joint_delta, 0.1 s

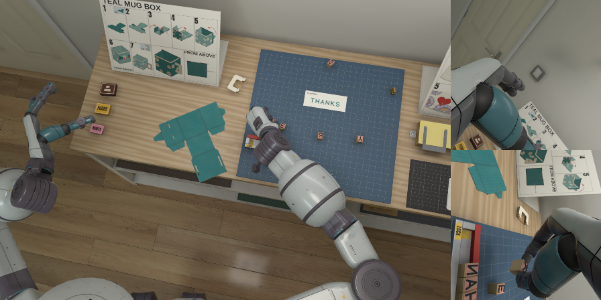R joints -29 106 62 114 59 -47 3, 783 -426 94, 36 -43 -83, 77 64 0, 6, tips 21 39 152, 24 76 154, 9 55 79. L joints 111 39 -36 133 29 -104 129, 712 116 459, 75 -59 -30, -63 -78 -5, 119, tips 21 13 152, 30 -130 154, 6 -130 154. Torso joints 274. Base. Camera 303 -375 1483, 26 7 -96, 0 -100 -8

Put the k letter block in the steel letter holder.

R494517506529428415642494t501511497i502488496m500500500 B500500500
